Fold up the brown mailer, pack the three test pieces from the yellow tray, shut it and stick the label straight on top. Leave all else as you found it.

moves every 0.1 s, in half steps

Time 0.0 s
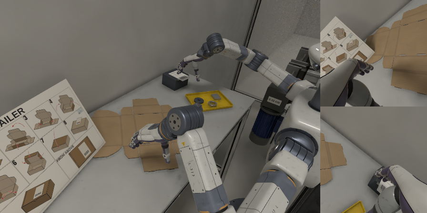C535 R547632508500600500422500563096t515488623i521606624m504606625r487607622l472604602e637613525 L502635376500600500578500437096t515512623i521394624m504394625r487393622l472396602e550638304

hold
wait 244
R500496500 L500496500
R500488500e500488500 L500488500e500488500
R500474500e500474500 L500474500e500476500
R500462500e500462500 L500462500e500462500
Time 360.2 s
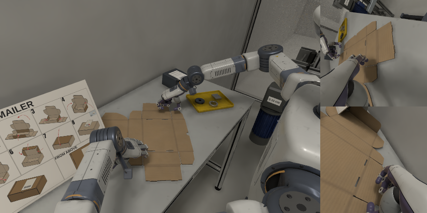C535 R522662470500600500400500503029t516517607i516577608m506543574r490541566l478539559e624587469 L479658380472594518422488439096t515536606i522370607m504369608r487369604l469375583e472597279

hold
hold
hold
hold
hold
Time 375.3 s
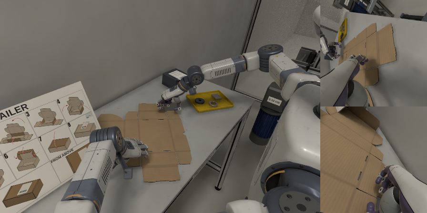C535 R522662470500600500400500503029t516517607i516577608m506543574r490541566l478539559e624587469 L479658380472594518422488439096t515536606i522370607m504369608r487369604l469375583e472597279

hold
hold
hold
hold
hold
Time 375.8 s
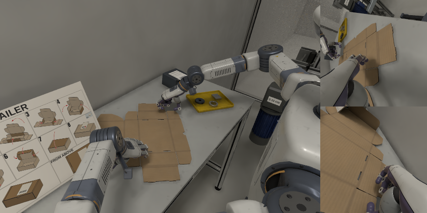C535 R522662470500600500400500503029t516517607i516577608m506543574r490541566l478539559e624587469 L479658380472594518422488439096t515536606i522370607m504369608r487369604l469375583e472597279

hold
hold
hold
hold
hold
hold
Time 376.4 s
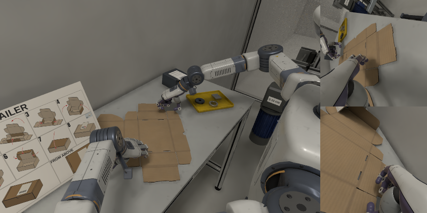C535 R522662470500600500400500503029t516517607i516577608m506543574r490541566l478539559e624587469 L479658380472594518422488439096t515536606i522370607m504369608r487369604l469375583e472597279

hold
hold
hold
hold
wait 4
R474504499500496500500 L476506505500494500500
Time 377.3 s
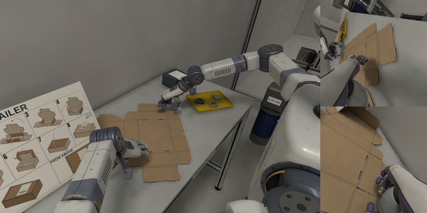C535 R522662470500600500400500503029t516517607i516577608m506543574r490541566l478539559e624587469 L479658380472594518422488439096t515536606i522370607m504369608r487369604l469375583e472597279

R450510500500492500500 L453512508500488500500
R434514499502488499500 L437516510499484498500
R434514499502488499500 L437516510499486498500
R437514500500488500500 L450516507498488501500
R440512500500490503500 L466518505500492503500
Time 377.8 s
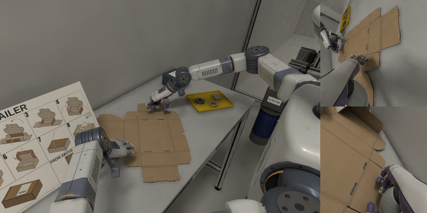C535 R508665470501600500400501494029t516517607i516577608m506543574r490541566l478539559e609590469 L466662382471595514429488431096t515536606i522370607m504369608r487369604l469375583e472599282

R457516500501492502500e450512493 L484522502
R473518500 L494526502500498500500
R490520500500498500500 L500526500
R497522500 L500526500
R501522502 L500526500
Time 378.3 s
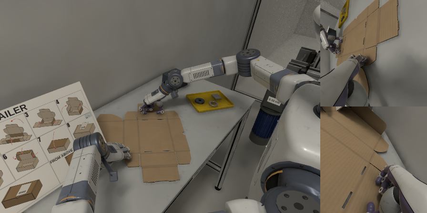C535 R501670470500600500401500490029t516517607i516577607m506543574r490541566l478539559e601593468 L464667383470595513431488429096t515536606i521368605m504369608r487369604l469375583e472602283

R501522502 L502528499
R501522502 L500528500i501503503
Rt501500500
Li504505504m501502502
Ri500500501 L498520501i504506505m502503502
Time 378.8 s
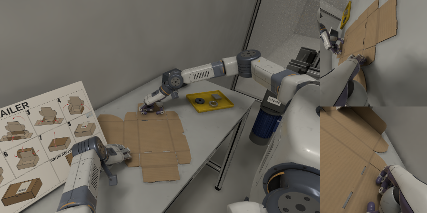C535 R501670470500600501400500490028t515517606i516577607m506543574r490541566l478539559e601594467 L464669383472595516430492429096t515536606i518367604m503368607r487369604l469375583e472604282

Li505506505m502503503
Li505507506
R507520500t501499500 L500520503492502506500i506508506m502503503
R518520501499504498500t502499501 L504520505492504506500i506508506m502504503
R528520501500506497500t502498501 L508520507491506504500i506508506
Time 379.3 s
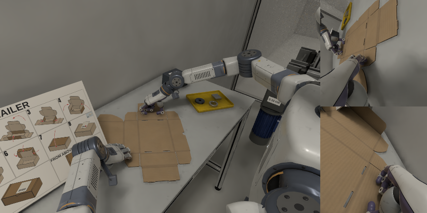C535 R503670470499600500400499492027t515519606i516578607m506543574r490541566l478539559e602593468 L465669383473595518430493429096t515536606i519369606m504369608r487369604l469375583e473604282

R536520501500506497500 L510520507489508506500i506508506e496492521
R538520501499506498500i500499502e529490505 L513520508490508507500
R537520502498506497500t502496501i500499502e528492504 L512522509490508507500i507508506m502502501
R535520503499506496500 L510522507490508507500m502502501
R536520501499506496500t501495500i500499501 L510522507490508507500
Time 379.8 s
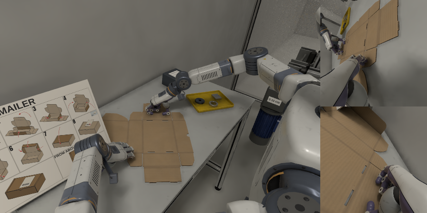C535 R510670470499600501400499497027t517518607i516577608m506543574r490541566l478539559e609591469 L467669386474595519426493433096t515536606i519370607m504371609r487369604l469375583e472604285

R537520502499506498500 L512522509490508507500i508508505m501501500
R537520502499508498500t500495500 L512522509490508507500
R535520503 L510522507490508507500
R535520503499506496500 L512524506490508507500i509507505m500499499
R537520502499506496500 L513524508489508508500m499498499
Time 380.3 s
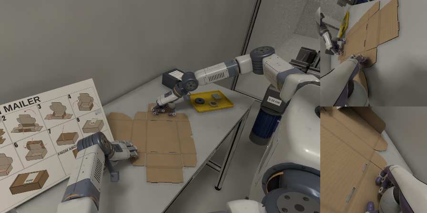C535 R517670469499600501400499502028t517517607i516577608m506543574r490541566l478539559e616590469 L470669388475595521422493437096t515536606i520370606m505371608r487369604l469375583e472604287

R536520501499508498500t500495500 L513522508489508508500i509507506
R528520501499506498500 L509522506
L505522504i510508506
R510520503
Ri499500500 Li509509507
Rt500496500 Li508510507
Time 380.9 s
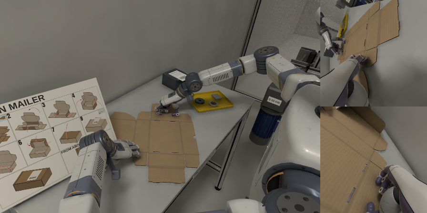C535 R521670469499600501400499505028t516517607i516577608m506543574r490541566l478539559e620589469 L471668389476595521421493439096t515536606i521369606m504370608r487369604l469375583e472605289

hold
R507514502 L503516498i508511507
R507496502 L504498495i508511507
R505476504 L509480488i508511507
R502458503e513480500 L516468475i506510506
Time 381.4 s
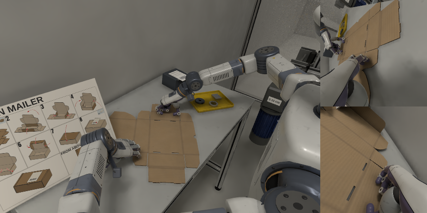C535 R522668470501600500400500505031t516514607i516577608m506543574r490541566l478539559e622589469 L472667388475595519421491440096t515536606i527374610m504370608r487369604l469375583e472603288

R500454500t500502499 L528462464i504506503
R500472497t500503499i500500499 L536462455i496496497
L536470458i493492495
L521484474i492492495
hold
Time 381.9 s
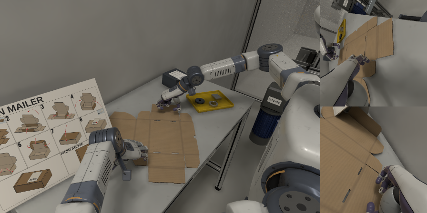C535 R521662469500600500400500505029t516517607i516577607m506543574r490541566l478539559e623586469 L479659379472594518421488440096t515536606i523372609m504370608r487369604l469375583e472598278

hold
hold
L500500500
hold
hold
hold
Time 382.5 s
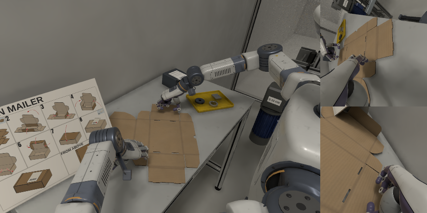C535 R521662470500600500400500505029t516517607i516577607m506543574r490541566l478539559e623586469 L479659379472594517421488440096t515536606i521371608m504370608r487369604l469375583e472598278

hold
hold
hold
hold
hold
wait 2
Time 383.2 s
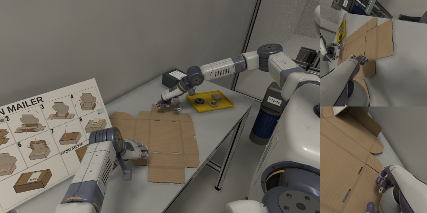C535 R521662470500600500400500505029t516517607i516577607m506543574r490541566l478539559e623586469 L479659379472595517421488440096t515536606i521371608m504370608r487369604l469375583e472598278

hold
hold
hold
hold
hold
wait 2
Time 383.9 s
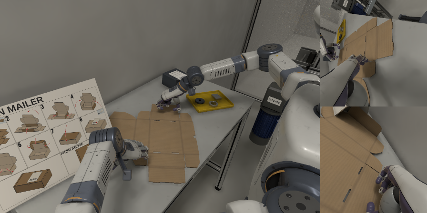C535 R521662470500600500400500505029t516517607i516577607m506543574r490541566l478539559e623586469 L479659379472595517421488440096t515536606i521371608m504370608r487369604l469375583e472598278

hold
hold
hold
hold
hold
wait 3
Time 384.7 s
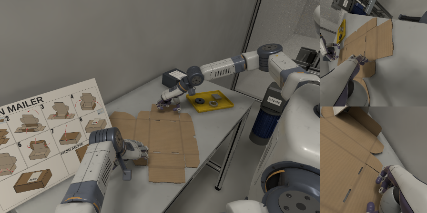C535 R521662470500600500400500505029t516517607i516577607m506543574r490541566l478539559e623586469 L479659379472595517421488440096t515536606i521371608m504370608r487369604l469375583e472598278

hold
hold
hold
hold
hold
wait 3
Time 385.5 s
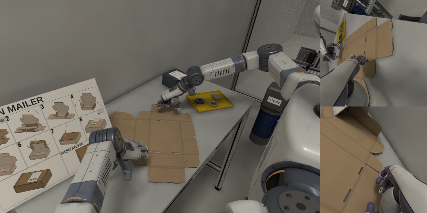C535 R521662470500600500400500505029t516517607i516577607m506543574r490541566l478539559e623586469 L479659379472595517421488440096t515536606i521371608m504370608r487369604l469375583e472598278

hold
hold
hold
hold
hold
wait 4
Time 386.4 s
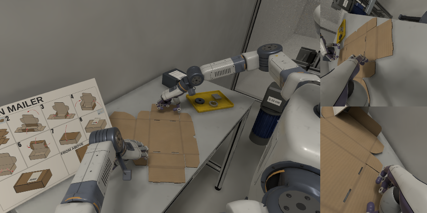C535 R521662470500600500400500505029t516517607i516577607m506543574r490541566l478539559e623586469 L479659379472595517421488440096t515536606i521371608m504370608r487369604l469375583e472598278

hold
hold
hold
hold
hold
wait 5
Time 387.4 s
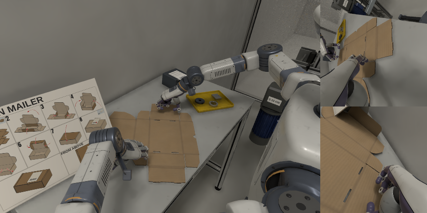C535 R521662470500600500400500505029t516517607i516577607m506543574r490541566l478539559e623586469 L479659379472595517421488440096t515536606i521371608m504370608r487369604l469375583e472598278

hold
hold
hold
hold
hold
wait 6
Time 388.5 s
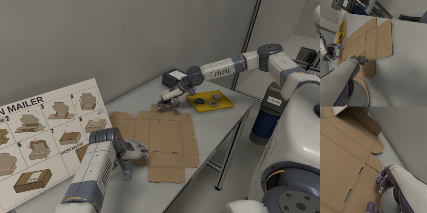C535 R521662470500600500400500505029t516517607i516577607m506543574r490541566l478539559e623586469 L479659379472595517421488440096t515536606i521371608m504370608r487369604l469375583e472598278

hold
hold
hold
hold
hold
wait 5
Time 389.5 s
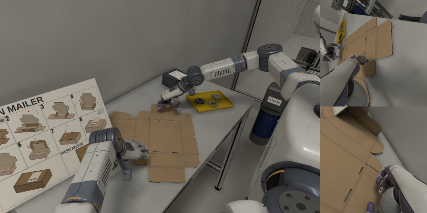C535 R521662470500600500400500505029t516517607i516577607m506543574r490541566l478539559e623586469 L479659379472595517421488440096t515536606i521371608m504370608r487369604l469375583e472598278

hold
hold
hold
hold
hold
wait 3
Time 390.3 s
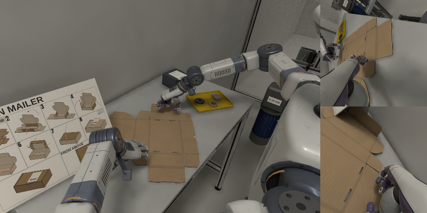C535 R521662470500600500400500505029t516517607i516577607m506543574r490541566l478539559e623586469 L479659379472595517421488440096t515536606i521371608m504370608r487369604l469375583e472598278

hold
hold
hold
hold
hold
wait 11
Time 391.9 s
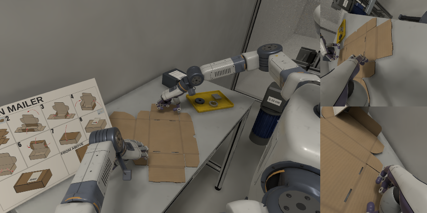C535 R521662470500600500400500505029t516517607i516577607m506543574r490541566l478539559e623586469 L479659379472595517421488440096t515536606i521371608m504370608r487369604l469375583e472598278

hold
hold
hold
hold
hold
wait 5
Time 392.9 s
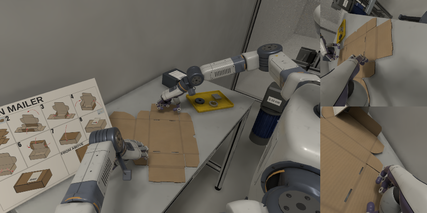C535 R521662470500600500400500505029t516517607i516577607m506543574r490541566l478539559e623586469 L479659379472595517421488440096t515536606i521371608m504370608r487369604l469375583e472598278

hold
hold
hold
hold
hold
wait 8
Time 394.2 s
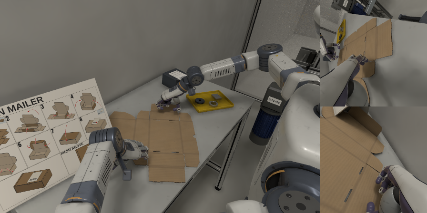C535 R521662470500600500400500505029t516517607i516577607m506543574r490541566l478539559e623586469 L479659379472595517421488440096t515536606i521371608m504370608r487369604l469375583e472598278

hold
hold
hold
hold
hold
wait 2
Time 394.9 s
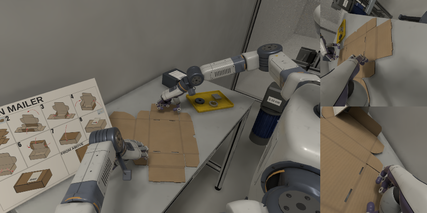C535 R521662470500600500400500505029t516517607i516577607m506543574r490541566l478539559e623586469 L479659379472595517421488440096t515536606i521371608m504370608r487369604l469375583e472598278

hold
hold
hold
hold
hold
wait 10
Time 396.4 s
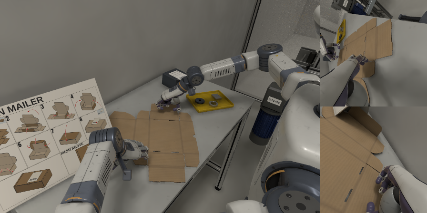C535 R521662470500600500400500505029t516517607i516577607m506543574r490541566l478539559e623586469 L479659379472595517421488440096t515536606i521371608m504370608r487369604l469375583e472598278

hold
hold
hold
hold
hold
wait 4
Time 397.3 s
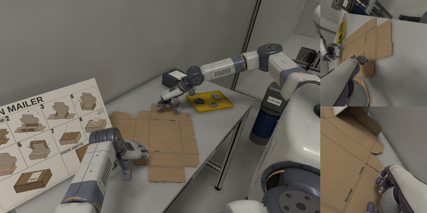C535 R521662470500600500400500505029t516517607i516577607m506543574r490541566l478539559e623586469 L479659379472595517421488440096t515536606i521371608m504370608r487369604l469375583e472598278

hold
hold
hold
hold
hold
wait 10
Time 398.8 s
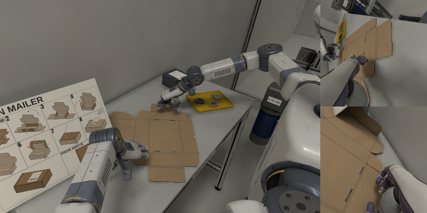C535 R521662470500600500400500505029t516517607i516577607m506543574r490541566l478539559e623586469 L479659379472595517421488440096t515536606i521371608m504370608r487369604l469375583e472598278

hold
hold
hold
hold
hold
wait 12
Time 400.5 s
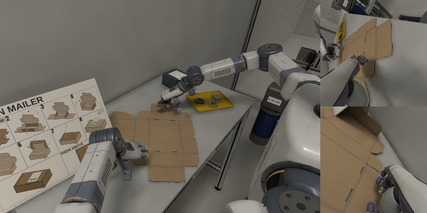C535 R521662470500600500400500505029t516517607i516577607m506543574r490541566l478539559e623586469 L479659379472595517421488440096t515536606i521371608m504370608r487369604l469375583e472598278

hold
hold
hold
hold
hold
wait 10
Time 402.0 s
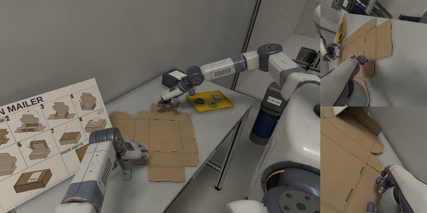C535 R521662470500600500400500505029t516517607i516577607m506543574r490541566l478539559e623586469 L479659379472595517421488440096t515536606i521371608m504370608r487369604l469375583e472598278

hold
hold
hold
hold
hold
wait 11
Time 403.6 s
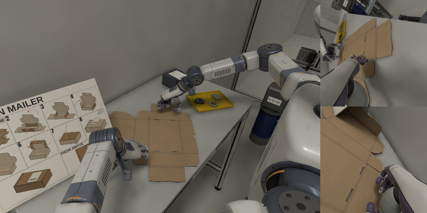C535 R521662470500600500400500505029t516517607i516577607m506543574r490541566l478539559e623586469 L479659379472595517421488440096t515536606i521371608m504370608r487369604l469375583e472598278

hold
hold
hold
hold
hold
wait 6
